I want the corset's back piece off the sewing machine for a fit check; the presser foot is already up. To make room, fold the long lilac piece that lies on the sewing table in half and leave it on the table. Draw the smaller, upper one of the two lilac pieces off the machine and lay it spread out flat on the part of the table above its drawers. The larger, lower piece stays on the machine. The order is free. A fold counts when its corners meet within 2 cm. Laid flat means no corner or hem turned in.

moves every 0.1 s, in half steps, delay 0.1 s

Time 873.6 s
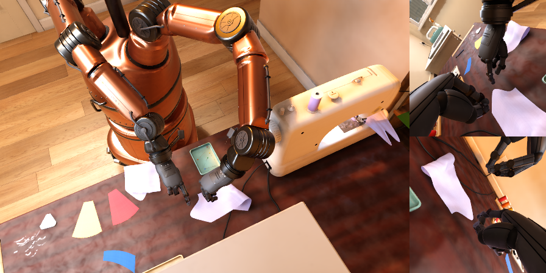C558 R468715337497598480551484415000t527565579i524592602m504534554r492532549e405641416 L494695331500600500591500542000t512468603i518460605m504461604r489458602e513631412

R508526488498500499500
R506526492
R503516495
hold
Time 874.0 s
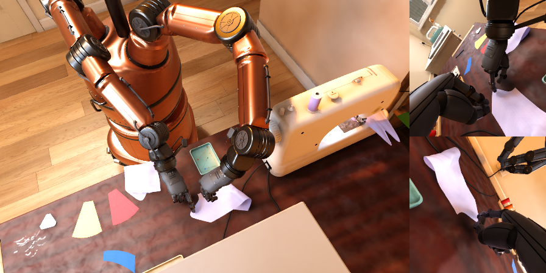C558 R470720334497598478552483417000t527565579i524592602m504534554r492532549e408651416 L494695331500600500591500542000t512470604i518461604m504459604r489458602e513631412

R500500500
hold
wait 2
R499502502
R499506502
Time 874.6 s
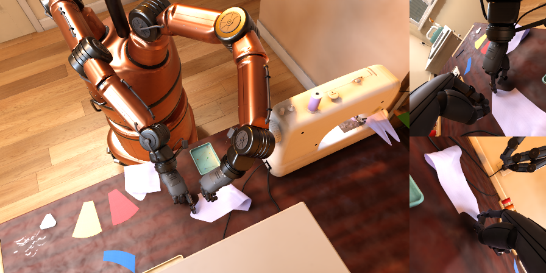C558 R470721334498597478552482417000t527565579i524593602m504534554r492532549e408652416 L494695331500600500591500542000t512470604i518461604m504459604r489458602e513631412

Ri500499500
hold
hold
R487504496502502501500
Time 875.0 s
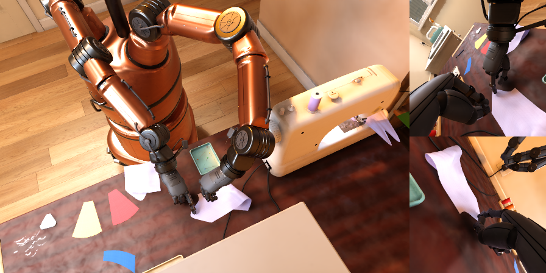C558 R470722334498597477552482417000t527565579i524593601m504534554r492532549e408652416 L494695331500600500591500542000t512470604i518461604m504459604r489458602e513631412

R473504491502504501500i500498501
R460502485502506501500 L498500499
R455502483501506503500i500496502
R452502484499506502500
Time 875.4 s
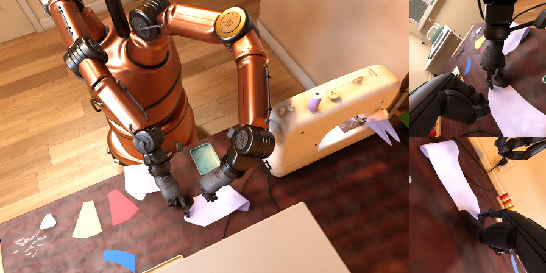C558 R464722331497597478550482415000t527565579i525594601m504534554r492532549e406651415 L494695331500600500591500542000t512470604i518461604m504459604r489458602e513631412

R452502484500508500500i499495502
R453502482502508501500i499495502
R453504482502506501500
R456504485502506501500i499495502
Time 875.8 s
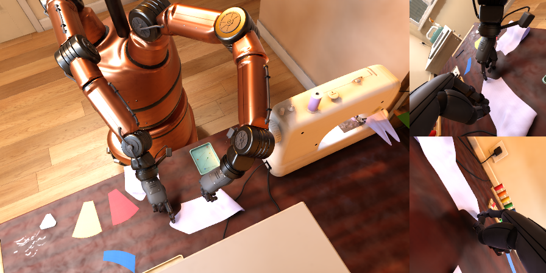C558 R455721327496597477546482413000t527565579i525593602m504534554r492532549e401647413 L494695331500600500591500542000t512470604i518461604m504459604r489458602e513631412

R461504488502506501500
R477504493
hold
hold
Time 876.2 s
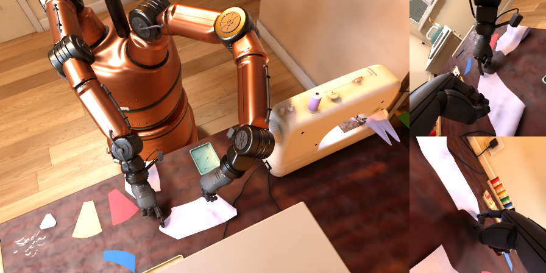C558 R449721325496597478543481412000t527565579i525593602m504534554r492532549e398646412 L494695331500600500591500542000t512470604i518461604m504459604r489458602e513631412

Ri498495501
R495504502
R486504498501502503500
R475504492502504501500
R465504490502506501500
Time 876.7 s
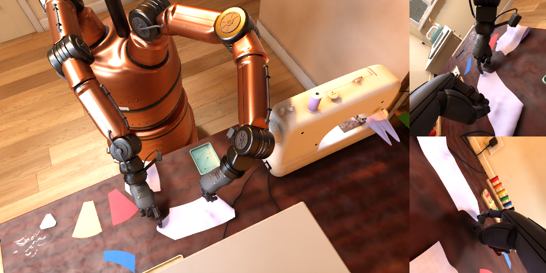C558 R447721324495597477543481412000t527565579i523591602m504534554r492532549e397645411 L494695331500600500591500542000t512470604i518461604m504459604r489458602e513631412

R459504489502506501500e478498490
R459504489502506501500i500498502e473498491
R457504488502506501500
R458504486501506503500
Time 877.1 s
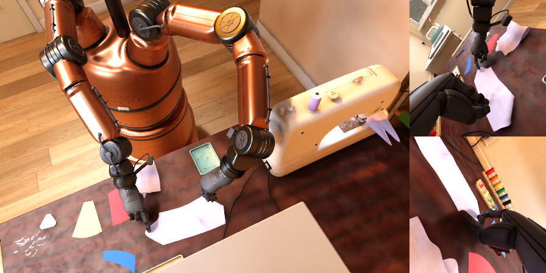C558 R439721321495597478539482410000t527565579i524592602m504534554r492532549e393644410 L494695331500600500591500542000t512470604i518461604m504459604r489458602e513631412

R458504486502506501500i500496501
R463504489502506501500i500497501
R469504492i499497501
R479504497i499496501
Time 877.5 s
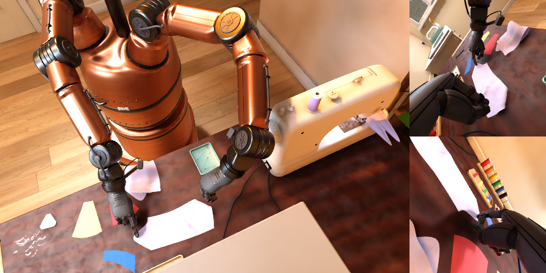C558 R431721318494597478536482409000t527565579i525593602m504534554r492532549e389644409 L494695331500600500591500542000t512470604i518461604m504459604r489458602e513631412

R491504500502502501500
hold
hold
R499488502 L489506495
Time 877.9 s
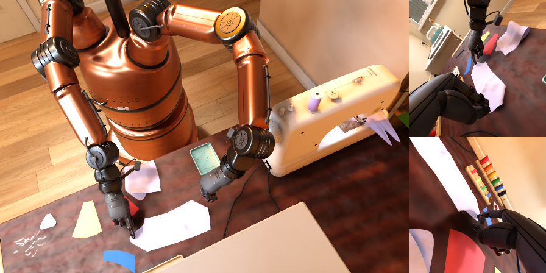C558 R429721318494597478535482408000t527565579i524593602m504534554r492532549e388644408 L494695331500600500591500542000t512470604i518461604m504459604r489458602e513631412

R499472502 L481512489
R499460502i500499500 L478512485
R501458507i500503499 L477512484
R506458516503496499500 L476514486
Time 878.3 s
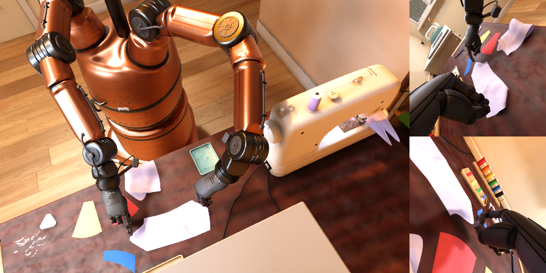C558 R429715318493597479535482408000t527565579i524589603m504534554r492532549e387640409 L490697328500600500591500542000t512470604i518461604m504459604r489458602e512632410

R509462527508490497500 L477512487
R511468541511484496500 L477512487
R517472553513482495500 L476512486
R522476560516480494500 L477512484
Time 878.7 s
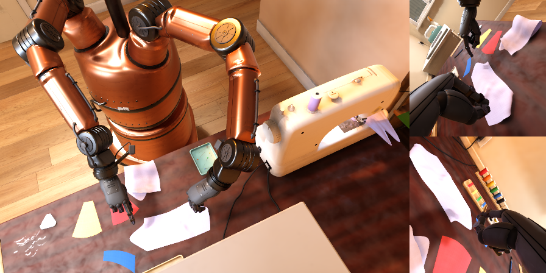C558 R432708325497599484543487411000t527565579i524592602m504534554r492532549e382631410 L485701325500600500591500542000t512470604i518461604m504459604r489458602e510635406

R526480561517478493500 L478514485
R533486560513478495500 L477514487
R543494558509480500500 L477512487
R555502557508480502500 L478512485
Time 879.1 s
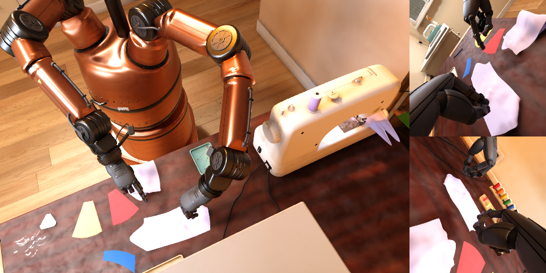C558 R438704339502600495556494417000t527565579i524592602m504534554r492532549e375625410 L480704322500600500591500542000t512470604i518461604m504459604r489458602e508637403

R558508550505480503500e512510497 L478512485
R556510545504482502500 L476514486
R549508541504486502500 L477514487e491520487
R538506532504490502500 L479512488e492520489
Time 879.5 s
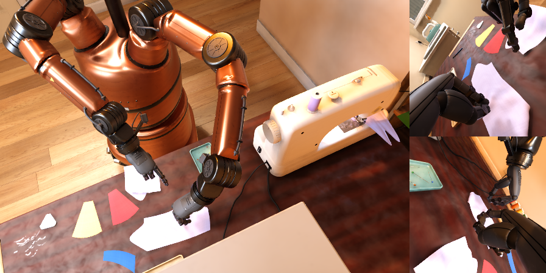C558 R451706350501600499567498426000t527565579i524592602m504534554r492532549e378625410 L475707318500600500591500542000t512470604i518461604m504459604r489458602e505639399

R524506520502492501500 L481510489e490514489
R513502511 L488504492
hold
hold
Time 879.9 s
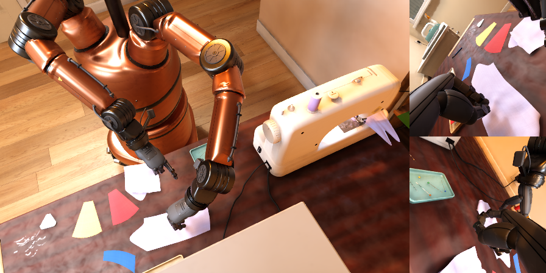C558 R455707353500600500571500429000t527565579i524592602m504534554r492532549e381626410 L472709316500600500591500542000t512470604i518461604m504459604r489458602e503643397

L499500502
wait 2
Rt504502500i500505498m500499504r500499501
Rt512508497i500511494m500504529r500498516
Rt517514492i499521486m499538551r498518545
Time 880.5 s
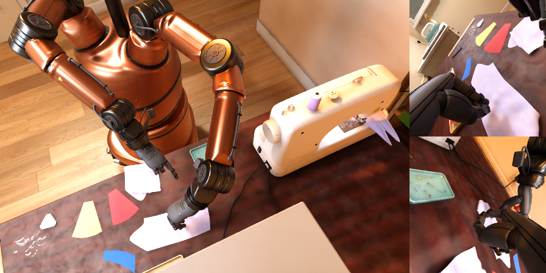C558 R455707353500600500571500429000t529566580i524595601m504533557r492531550e381626410 L472709316500600500591500542000t512470604i518461604m504459604r489458602e503643397

Rt515517486i499522484m499588532r495565547
Rt509516483i499515488m499591502r493591515
Rt502510488r495573489
Rt499505494i499503496r498534481
